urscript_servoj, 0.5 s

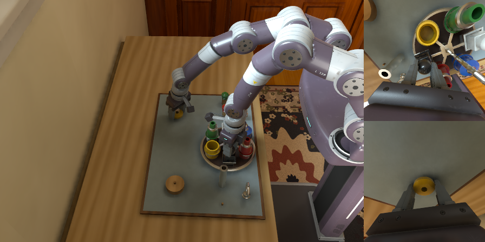R joints -5 68 24 43 -12 39 60, 607 -170 827, 12 -13 -98, 71 70 0, 51. L joints -18 28 35 99 0 18 164, 395 81 912, 0 0 -100, -57 -82 0, 33. Torso joints 775. Base. Camera 506 795 1873, 5 -66 -75, -100 -5 -3
servoj([-0.0897, 1.1892, 0.4220, 0.7493, -0.2177, 0.6812, 1.0418]) # right
rq_move(118) # right
servoj([-0.3138, 0.4811, 0.6122, 1.7239, -0.0084, 0.3225, 2.8601]) # left
rq_move(167) # left
set_torso([0.775])
set_base([0.000, 0.000, 0.0000])

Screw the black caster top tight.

rq_move(154) # right
servoj([-0.3139, 0.4808, 0.6120, 1.7248, -0.0060, 0.3213, 2.1179]) # left
rq_move(188) # left
set_base([0.000, 0.000, -0.0003])
